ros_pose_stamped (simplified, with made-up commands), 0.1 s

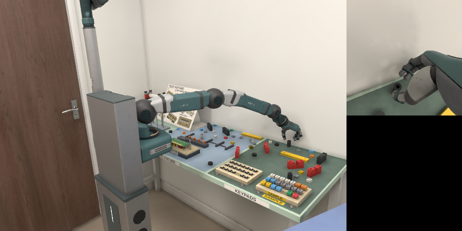R 820 -317 915, 30 23 -93, 62 -78 0, 36, tips 15 21 124, 24 72 125, 7 72 125. Base. Camera -568 -945 1518, 62 73 -30, 75 -66 -6
pose: {position: {x: 0.8200, y: -0.3171, z: 0.9154}, orientation: {x: -0.926, y: -0.325, z: -0.182, w: 0.062}}
gripper: {position: 0.0364}
thumb: {thumb_x: 0.0153, thumb_y: 0.0211, thumb_z: 0.1240}
index: {index_x: 0.0238, index_y: 0.0725, index_z: 0.1252}
middle: {middle_x: 0.0068, middle_y: 0.0724, middle_z: 0.1252}
base: {forward: 0.0000, left: 0.0000, turn_left: 0.000}

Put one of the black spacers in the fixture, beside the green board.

pose: {position: {x: 0.8217, y: -0.3164, z: 0.8966}, orientation: {x: -0.926, y: -0.325, z: -0.183, w: 0.061}}
gripper: {position: 0.0366}
thumb: {thumb_x: 0.0154, thumb_y: 0.0206, thumb_z: 0.1243}
index: {index_x: 0.0237, index_y: 0.0726, index_z: 0.1252}
middle: {middle_x: 0.0067, middle_y: 0.0726, middle_z: 0.1252}
